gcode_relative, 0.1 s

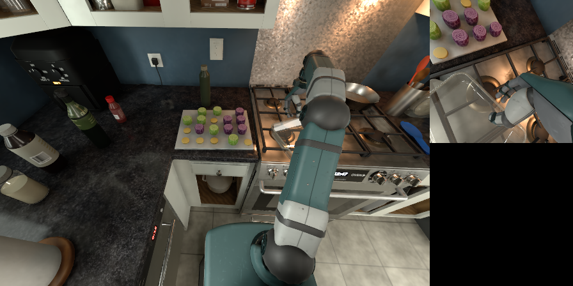R 612 -206 1043, -56 -21 -80, 75 28 -60, 34, tips 15 23 125, 24 71 126, 6 71 125. Base. Head 0 50. Camera 17 173 1539, 64 0 -77, 0 -100 0

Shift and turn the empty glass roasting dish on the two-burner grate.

G91 G1 X0.3 Y-0.2 Z1.3 A0.0 B-0.1 C0.3 S33.4
